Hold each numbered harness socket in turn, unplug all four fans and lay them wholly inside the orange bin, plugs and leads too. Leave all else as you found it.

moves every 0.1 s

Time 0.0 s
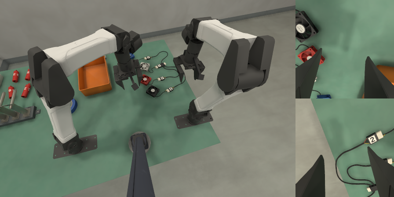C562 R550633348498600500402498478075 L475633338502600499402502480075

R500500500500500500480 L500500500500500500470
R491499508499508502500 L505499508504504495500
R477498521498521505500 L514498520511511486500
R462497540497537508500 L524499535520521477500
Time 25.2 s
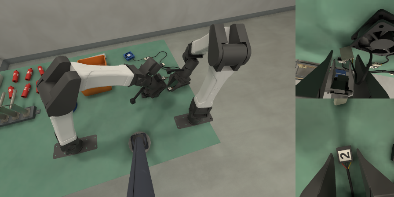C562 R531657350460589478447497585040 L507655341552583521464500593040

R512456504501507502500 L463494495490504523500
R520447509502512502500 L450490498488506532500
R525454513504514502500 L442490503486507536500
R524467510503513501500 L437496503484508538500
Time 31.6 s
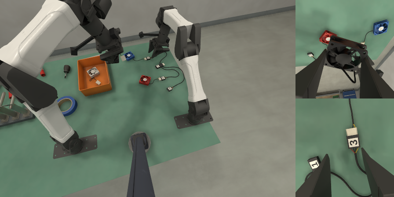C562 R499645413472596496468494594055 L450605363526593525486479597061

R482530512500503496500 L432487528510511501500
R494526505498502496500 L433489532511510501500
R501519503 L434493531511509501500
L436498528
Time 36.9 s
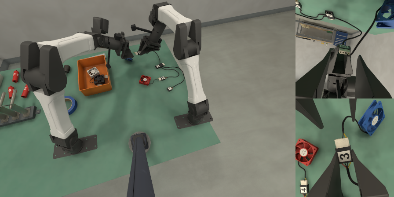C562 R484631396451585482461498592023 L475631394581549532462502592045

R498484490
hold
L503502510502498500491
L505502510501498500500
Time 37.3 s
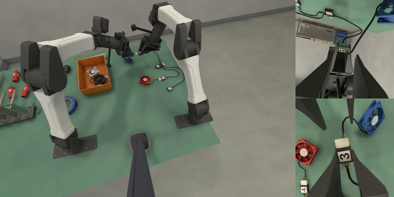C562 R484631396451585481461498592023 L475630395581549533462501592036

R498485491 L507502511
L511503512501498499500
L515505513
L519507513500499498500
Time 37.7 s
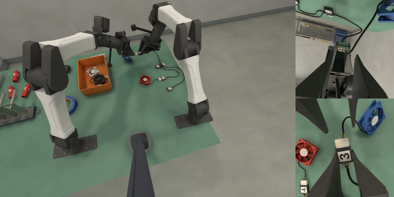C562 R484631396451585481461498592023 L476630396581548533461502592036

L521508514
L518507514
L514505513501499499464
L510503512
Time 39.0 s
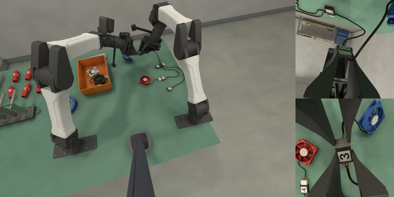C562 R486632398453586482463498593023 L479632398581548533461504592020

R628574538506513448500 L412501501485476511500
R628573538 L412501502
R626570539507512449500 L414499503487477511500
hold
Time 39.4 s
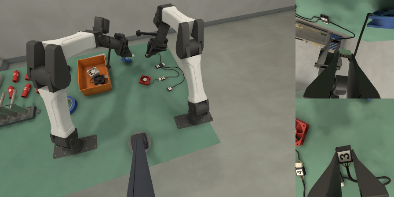C562 R505643405475596489472503596023 L465635399574556537450511586020

L446491503
hold
hold
hold
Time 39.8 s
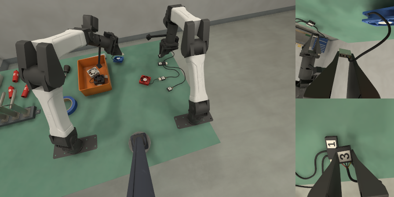C562 R518648408491599493477505597023 L457635400569560541443511581020

hold
hold
hold
R500511498498498499500 L499491495499498502500
R485507505501497507500 L498505495492494506500
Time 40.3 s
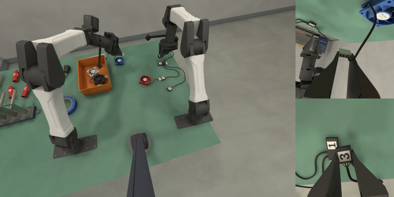C562 R518648408492599493476505597023 L457635399569560540443512581020

R467502514503496517500 L495521494484488511500
R451502520504494526500 L492531491477481518500
R440505524504493532500 L489540488472475524500
R439508524503493532500 L485547479469471531500
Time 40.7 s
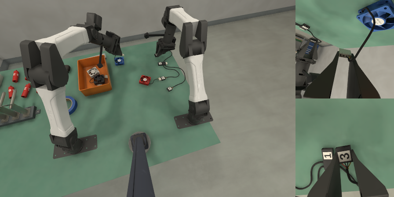C562 R512648410481598494475501597023 L456637400561568540435514575020

R446512520502493529500 L482547471468469536500
R457514516502494524500 L482541470473471536500
R468517512502495518500 L485534474480475533500
R480520504500496511500 L488529479486481526500
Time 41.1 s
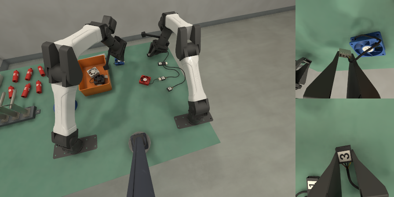C562 R499652415458590493471494596023 L456647396528590532415507553020

R489523498499497506500 L491527485491487519500
R494524494497497503500 L494526492495492512500
R496524492496497502517 L497523497498495506520
R496520493 L499519500
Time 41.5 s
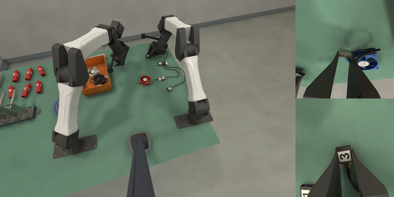C562 R497655416455589492471493595023 L455652393514595529411499545020

L500518500
R496515495498498501500 L500517500499499502500
R496511495 L500514501499498502500
R496497494497498501500 L497508501499494503500
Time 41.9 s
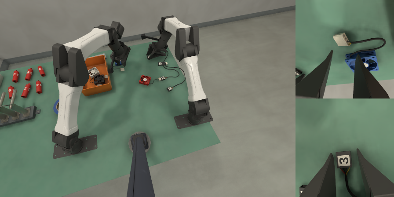C562 R497656415455589491470494595040 L455653393513595529410499544040

R496480493 L493501504500487504535
R496462493498498501500 L486495515505474504500
R495450495500498502500 L479490529511461503500
R496454496501498502500 L476490540516452500500
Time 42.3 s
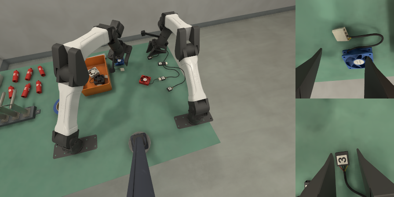C562 R497648416454589493470492595040 L453651395508594533405497531075

R496463495501498502500 L475493546520449499500
L477500541517458499500
R497484494 L482505531
R497488494
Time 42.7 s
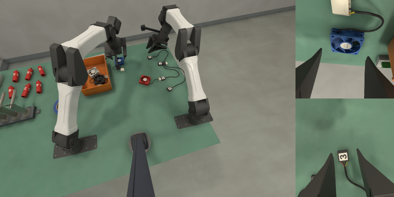C562 R497641416454589494470491595040 L448648404493589546400496493075

L494509514
hold
hold
R496491497
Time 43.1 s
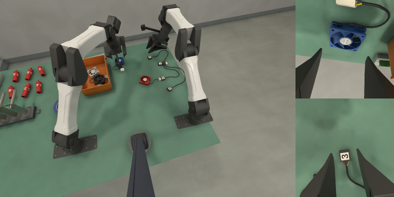C562 R497641415454589493470492595040 L447648405491587548401497487075

hold
hold
hold
L497511510
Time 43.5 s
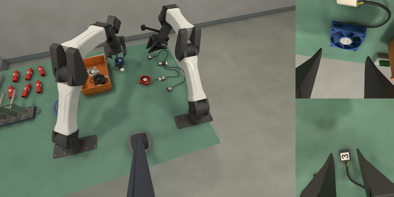C562 R497641415454589493470492595040 L447648405491587548401497487075

L498514512502497501500
L499521514
L499527514501497501500
L500526514
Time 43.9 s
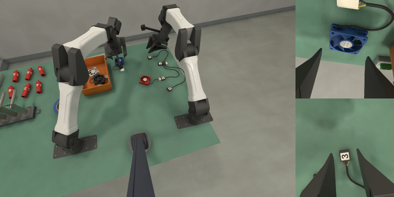C562 R497641415454589493470492595040 L448651406491588547401497487075

L500523513501497501500
L498521507500497502500
L497518503500497502481
L496515502
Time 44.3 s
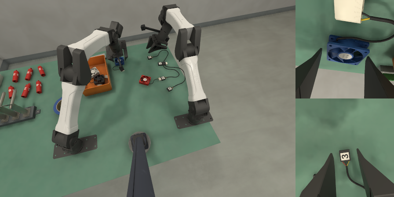C562 R497641415454589493470492595040 L448656407490588546401496486075

hold
L496513502500498502494
L496513502
hold
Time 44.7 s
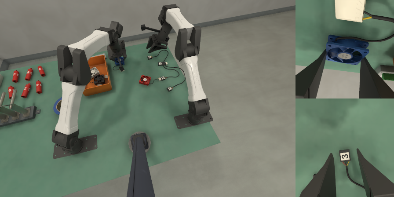C562 R497641415454589493470492595040 L448656407490588546401496486059

R497491497501498501515 L496511502500498502500
R504491498505499499500 L497498503503498501500
R513491497508500496500 L497483503505499500500
R524488487511500493500 L496470499504503499500
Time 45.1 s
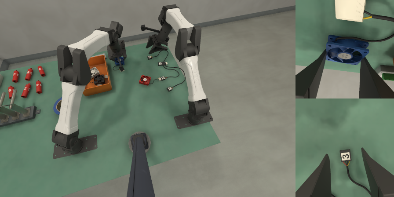C562 R497642415455589492470494595055 L448656407490588546401496486059

R533480478514501491500 L495456492503507499500
R538476465516501491500 L493436488504512499500
R542479454516501490500 L490416483505516498500
R542489445514501490500 L486398482508519498500
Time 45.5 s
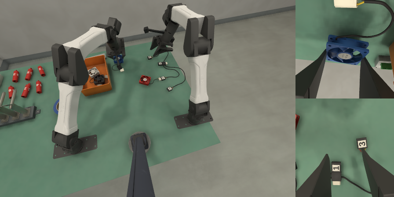C562 R507640400462592494471495596055 L447647405493587549400496493059

R538501442511501490500 L480391479509521499500
R534514444509500491500 L473400471507524500500
R531522450508500492500 L466414462503526502500
R526525463507500493500 L459431452498527504500
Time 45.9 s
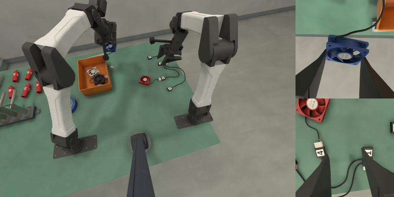C562 R517641379470595496472495596055 L441620400503583556401497510059

R519525475507500495500 L453448444493527505500
R512524487504500496500 L450462439489527504500
R508522494502499497500 L451475437486526504500
R505516499 L456485441485523502500
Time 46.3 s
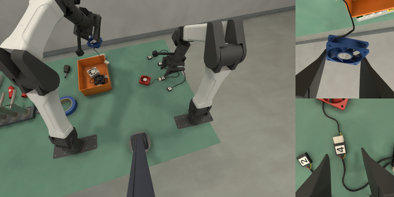C562 R521648370474596496473497596055 L426606389509585553405493529059

R504510502502499499500 L464491448486519501500
L475494460
L485494471493509499500
R504507500 L493493480
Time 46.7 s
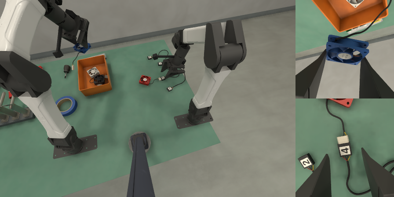C562 R521649371474596497473496596055 L415606379513590542409494540059

hold
hold
L500491490500502498500
hold
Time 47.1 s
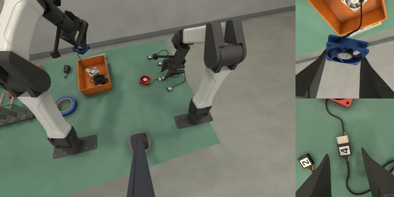C562 R521649371474596497473496596055 L415606378514591540410495542059

hold
L497492499506493497500
L493495505510485496500
L491506507513479495500
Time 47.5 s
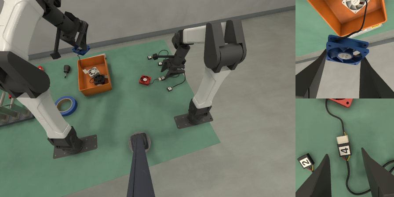C562 R521649371474596497473496596055 L415607376514591539409496540059

L488517511516478495500
L490532514515482497500
L492546519512488499500
L496561527508493501500
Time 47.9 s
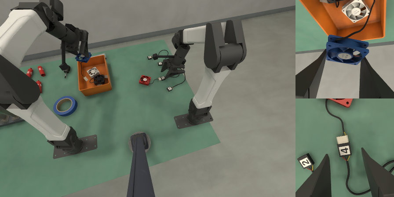C562 R521649371474596497473496596055 L413616374511589544404499527059

R504507500501499498485 L498572533504496501500
R503512502501500499500 L502571534503498502500
R502518503 L504571533502498501500
R502523503500501500500 L504564524501499501500
